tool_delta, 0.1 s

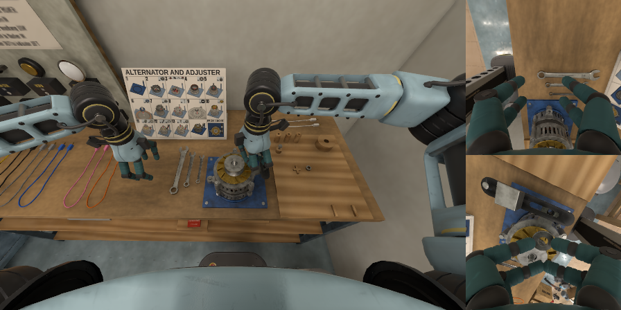R 53 400 269, -1 100 -1, 38 0 -93, 18, tips 19 -17 109, 19 17 108, -19 6 108, -19 -6 108. L -258 414 253, 0 100 1, 1 -1 100, 55, tips 19 35 132, 19 -36 131, -19 -35 131, -19 35 131. Base. Head 0 54. Camera 578, 0 81 58, 100 0 0

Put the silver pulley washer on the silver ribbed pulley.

R459483504501499500485t500503498i500496497m500497498r500502499 L500500500500500500499t500501500i500500500m500500500r500500500 B500500500 E500500
